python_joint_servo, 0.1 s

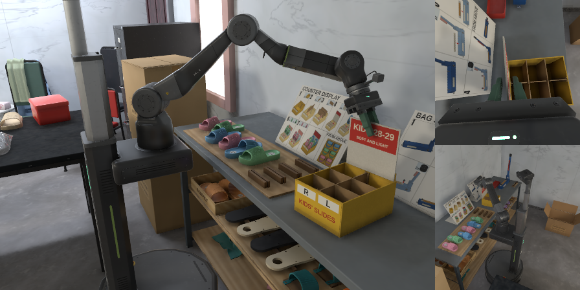R joints 35 62 43 -27 56 59, 613 -565 246, 7 -50 -86, -99 -13 0, 22. Torso joints 525. Base. Camera -251 -1360 621, 37 86 -35, 91 -40 -4
arm.servo_j([0.615, 1.080, 0.750, -0.467, 0.981, 1.027])
arm.gripper.move(0.022)
torso.move(0.525)
base.move(0.000, 0.000, 0.000)

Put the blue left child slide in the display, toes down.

arm.servo_j([0.611, 1.059, 0.754, -0.464, 0.998, 1.023])
